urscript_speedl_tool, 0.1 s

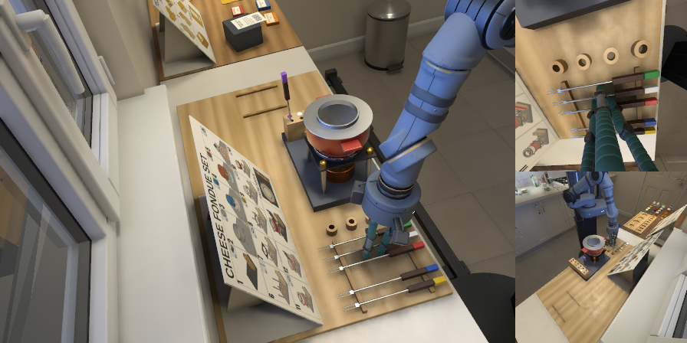R 144 832 515, -14 99 -3, 71 12 69, 23. Base. Camera 1662, -10 73 68, 99 13 0

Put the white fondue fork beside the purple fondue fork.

speedl(in_tool([0.000, 0.000, 0.000, 0.00, 0.00, 0.00]), a=5)
rq_move(255)
set_base([0.000, 0.000, 0.00])
